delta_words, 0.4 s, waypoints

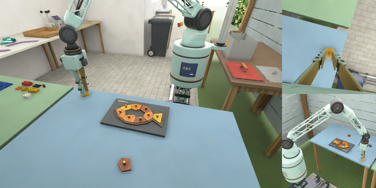R -370 502 764, 0 100 0, 16 0 99, 28. Base. Camera 546, 0 58 82, 100 1 0

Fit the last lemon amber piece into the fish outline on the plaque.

R down 8 tipaway 0 close 21 B499500500
